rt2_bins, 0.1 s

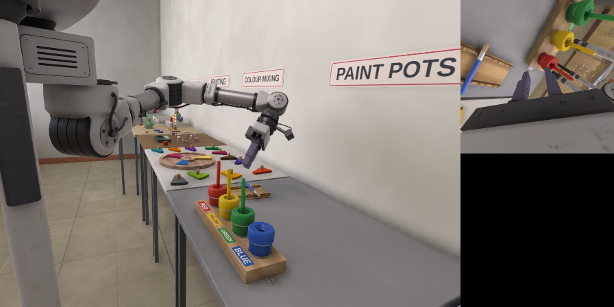R 658 -85 922, -58 0 -81, -70 -50 51, 30. Base. Camera 97 -594 1130, 67 70 -23, 73 -68 5

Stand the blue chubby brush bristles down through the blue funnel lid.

0 134 135 124 123 121 117 186 128 128 128
